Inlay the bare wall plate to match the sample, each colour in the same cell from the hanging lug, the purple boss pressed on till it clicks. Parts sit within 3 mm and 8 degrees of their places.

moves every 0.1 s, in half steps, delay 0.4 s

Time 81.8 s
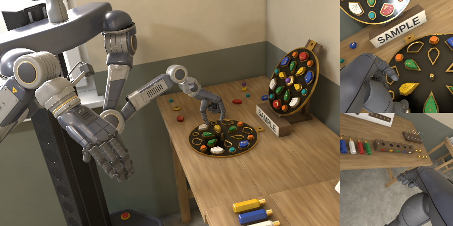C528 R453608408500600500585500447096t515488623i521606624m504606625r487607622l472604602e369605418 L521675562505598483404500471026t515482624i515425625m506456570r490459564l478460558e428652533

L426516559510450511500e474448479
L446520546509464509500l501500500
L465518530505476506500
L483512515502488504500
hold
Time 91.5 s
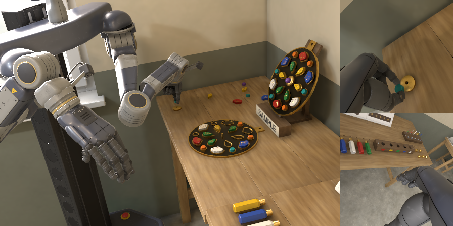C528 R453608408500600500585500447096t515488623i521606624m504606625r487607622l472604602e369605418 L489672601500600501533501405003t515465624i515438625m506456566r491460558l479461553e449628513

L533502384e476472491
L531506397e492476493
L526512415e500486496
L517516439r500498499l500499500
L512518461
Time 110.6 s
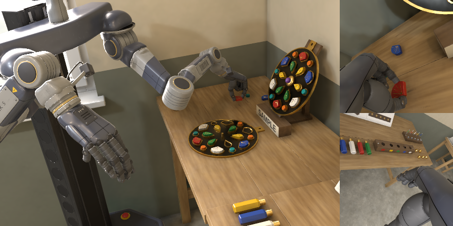C528 R453608408500600500585500447096t515488623i521606624m504606625r487607622l472604602e369605418 L553676606500600500407500464014t515474624i515434625m507457570r491460561l479461555e490630533

L497500391498548501500m500500497l500499498e458506476
L495500392498550501500e465504481
L495502401498546501500m500499498r500498499l500499499e469506486
L496508413498538501500e475504490
L498514435500530500500e481504493
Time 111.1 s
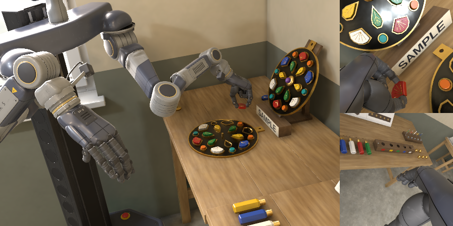C528 R453608408500600500585500447096t515488623i521606624m504606625r487607622l472604602e369605418 L552672577500600501400500506014t515474624i515434626m507457565r490460558l479460552e478630524

L499516456499520498500
L500516478497510499500
L500518496498504501500
L499514503
hold
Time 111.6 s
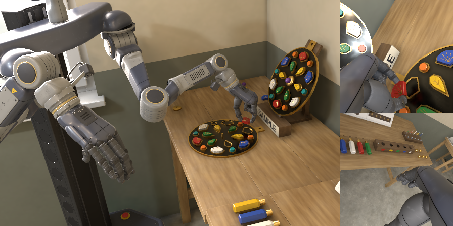C528 R453608408500600500585500447096t515488623i521606624m504606625r487607622l472604602e369605418 L551674551500600501410499544014t515474624i515434626m507456563r490458556l478458551e470632520

hold
L499500503
L499506503500496500500
L501510502500494500500
L501512502
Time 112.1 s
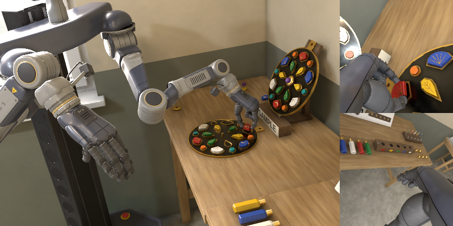C528 R453608408500600500585500447096t515488623i521606624m504606625r487607622l472604602e369605418 L552678548500600500413500549014t515474624i515434626m507456563r490458556l478458551e468633521

L499512503t502486496i502513496
L499508503t501495499i501505499
L499504503t500501500i500499500
Lt500502500i500498500
Lt500503500i500497500
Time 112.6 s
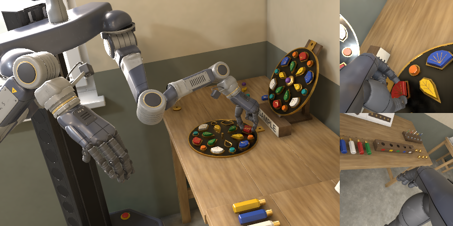C528 R453608408500600500585500447096t515488623i521606624m504606625r487607622l472604602e369605418 L552681548500600500411500546014t515474624i515434626m507456563r490458556l478458551e468634521

Lt500504500i500496500
Lt500506500i500493500m500501505r500500503l500501501
Lm500501506r500501504l501502505
Lt500502500i499494500m500500506r500502507l500501504
L501498502t500499500m500500506l500501503
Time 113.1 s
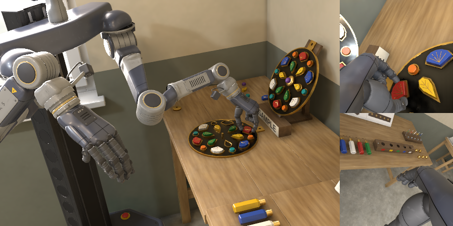C528 R453608408500600500585500447096t515488623i521606624m504606625r487607622l472604602e369605418 L552681548500600500411500546018t515477624i515431626m507456563r490458556l478458551e467635521

L501486502m500500505r500500503l500500502
L500474504t500495500i500503500m499500505r500500503l501501504
L496466520t500495500i500505500r500500503e513484496
L492464539t500495500i500505500e525484501
L491472564t500499500i500501500e538494515
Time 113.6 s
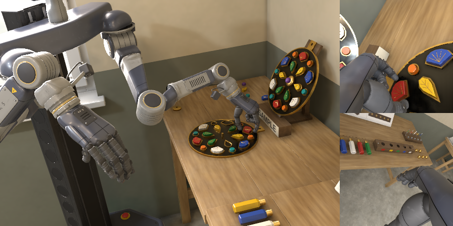C528 R453608408500600500585500447096t515488623i521606624m504606625r487607622l472604602e369605418 L552681548500600500411500546025t515481624i515425625m507456571r490460563l478460555e467635521

L493484588500498500500t500495499i501506499m500500499r500500499e551502529
L497494606t500499500i500503500m501500500r500501500e563506543
L500498615t500495499i500507499m500500499r500500499e571506557
L506500619t500501500i499500500m500500501r500500501e577502568
L514500617498498501500e576500575
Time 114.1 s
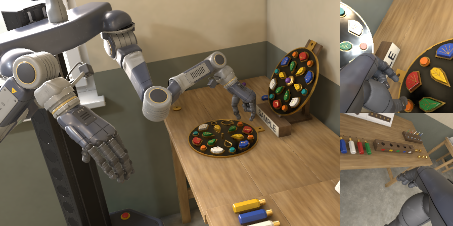C528 R453608408500600500585500447096t515488623i521606624m504606625r487607622l472604602e369605418 L550673561500600500411500546018t515475624i515429625m506457574r490460566l479461559e476632524

L521500614e573496583
L527500613e566490588
L535498612502498499500e560484593
L541500609e551482593
L539508596e538484588
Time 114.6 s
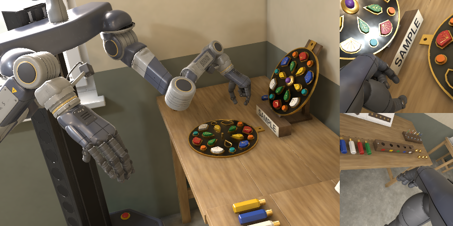C528 R453608408500600500585500447096t515488623i521606624m504606625r487607622l472604602e369605418 L552673590500600500411500545014t515474624i515432625m506457574r490460566l479461559e492633538

L535514578e525486577
L528516555
L518516533501498497500
L510508515
hold
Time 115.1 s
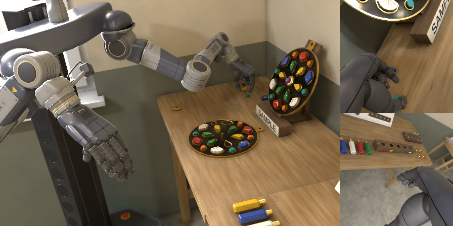C528 R453608408500600500585500447096t515488623i521606624m504606625r487607622l472604602e369605418 L563674618499600500410499544015t515474624i515431625m506457574r490460567l479461559e508629564

hold
hold
hold
hold
L497518499
